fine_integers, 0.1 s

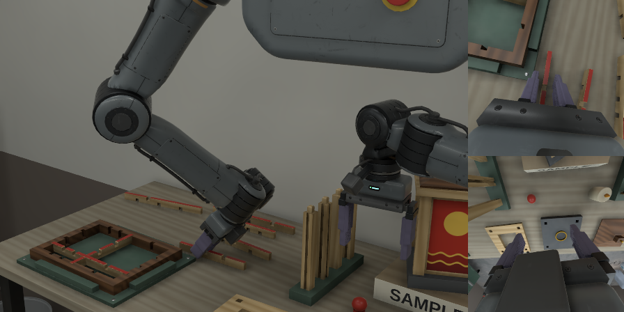R 121 16 178, 0 0 -100, 0 -100 0, 94. L 228 431 21, 4 61 -79, 100 -7 0, 30. Base. Camera -860 -285 660, 82 48 -31, 51 -86 0
12128,1598,17784,31412,1,3,9400,22773,43123,2146,-19114,-17790,-6519,3000,0,0,0

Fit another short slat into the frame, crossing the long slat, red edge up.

12125,1622,17784,31417,0,1,9400,22785,43176,2171,-19135,-17803,-6515,0,-9,3,-1
